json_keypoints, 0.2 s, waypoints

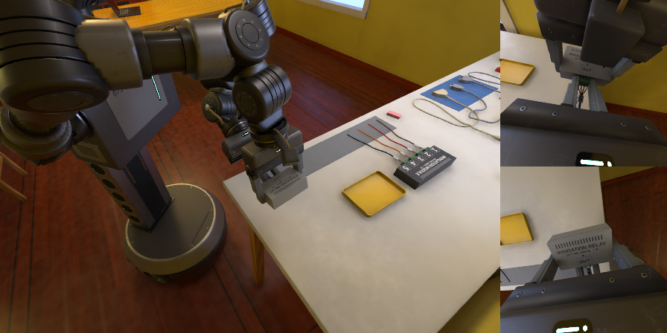R 614 -172 155, 21 -6 -98, -61 -79 -8, 90. L 587 -151 153, 75 -52 -40, -60 -80 -8, 19. Camera 680 -495 556, -26 64 -72, 94 33 -5
{"right": {"points": [589.8, -165.2, 272.3, 647.7, -128.9, 159.4, 581.2, -215.9, 150.8]}, "left": {"points": [496.6, -88.5, 201.8, 575.2, -166.8, 151.9, 598.5, -135.7, 155.0]}}

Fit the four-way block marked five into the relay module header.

{"right": {"points": [589.6, -165.1, 272.9, 645.4, -133.5, 159.9, 584.6, -212.4, 151.9]}, "left": {"points": [495.6, -88.0, 202.3, 579.5, -158.5, 152.5, 591.5, -142.6, 154.1]}}
